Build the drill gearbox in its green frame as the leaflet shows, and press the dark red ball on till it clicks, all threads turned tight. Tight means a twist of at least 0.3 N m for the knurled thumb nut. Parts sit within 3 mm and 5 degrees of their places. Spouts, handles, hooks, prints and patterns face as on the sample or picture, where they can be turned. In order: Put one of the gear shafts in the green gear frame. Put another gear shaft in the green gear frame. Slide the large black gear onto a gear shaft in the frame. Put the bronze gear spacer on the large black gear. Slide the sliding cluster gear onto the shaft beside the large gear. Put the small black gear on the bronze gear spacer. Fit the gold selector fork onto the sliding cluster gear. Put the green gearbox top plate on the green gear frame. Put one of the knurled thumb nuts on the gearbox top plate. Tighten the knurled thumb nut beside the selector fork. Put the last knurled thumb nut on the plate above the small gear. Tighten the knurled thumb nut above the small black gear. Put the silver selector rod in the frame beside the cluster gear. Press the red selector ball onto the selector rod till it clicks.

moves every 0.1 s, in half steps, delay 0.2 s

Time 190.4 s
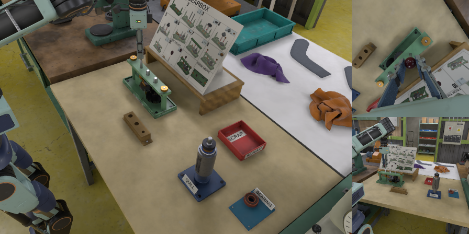C545 R468657500500600500489500599029e437570419

R500510500
R500510500
R500508500
R500508500
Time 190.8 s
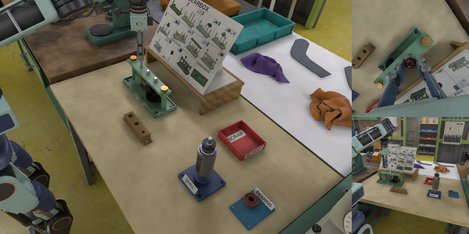C545 R468659500500600500489500599029e438571420

R500510500
R500510500
R500510500
R500512500
